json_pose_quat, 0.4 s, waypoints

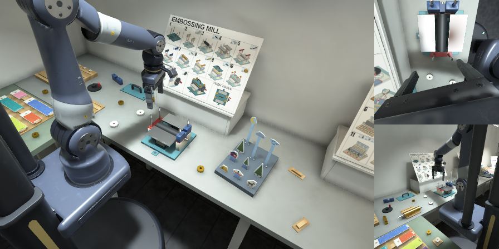R 384 -42 161, 1 -1 -100, -96 -29 0, 100. Base. Camera -202 -535 702, 65 38 -66, 54 -84 5
{"arm": {"position": [0.384, -0.042, 0.161], "rotation": [0.002, 0.802, -0.597, 0.005], "gripper": 0.100}, "base": [0.000, 0.000, 0.000]}

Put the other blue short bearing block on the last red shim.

{"arm": {"position": [0.426, 0.105, 0.143], "rotation": [0.001, 0.899, -0.438, -0.001]}}
